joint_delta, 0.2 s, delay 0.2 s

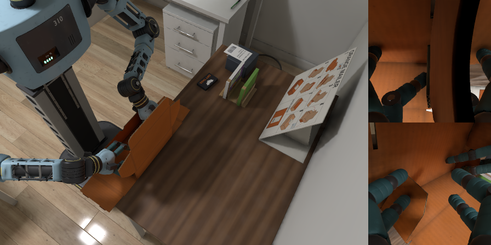R joints 2 39 -26 110 75 -58 -79, 409 -87 860, 18 75 -64, -25 66 70, 50, tips 19 -33 131, 19 33 131, -19 33 131, -19 -34 131. L joints 19 36 -65 117 -5 -77 -18, 433 104 825, 63 1 -78, -3 100 -1, 110, tips 16 62 131, 19 -64 130, -19 -6 130, -19 8 130. Torso joints 746. Base. Camera 819 -337 1776, -29 46 -84, 83 56 1

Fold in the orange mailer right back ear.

R546430454490347516654500t500501501i500500500m500500500r500502501 L496498494488492507504498t503499500i500502502m500514492r500489495 B500500500
